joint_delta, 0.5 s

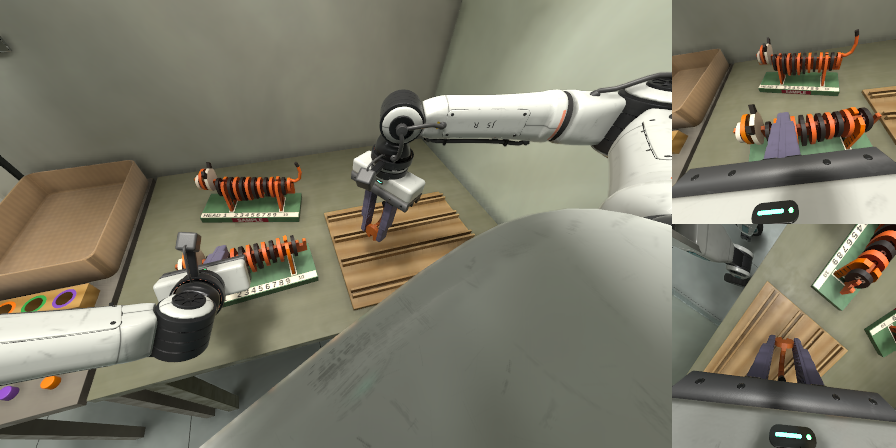R joints 78 78 -85 122 -94 83 -54, 363 -336 150, 1 5 -100, 99 13 2, 33. L joints 95 9 -127 110 -163 66 -63, 522 -42 140, 78 -28 -56, -35 -94 -1, 0. Torso joints 373. Base. Head -38 49. Camera 130 -48 589, 52 -40 -76, -61 -79 0

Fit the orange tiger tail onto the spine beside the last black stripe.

R554324481432488541800490 L500499499497509493497500 T498 B500500500
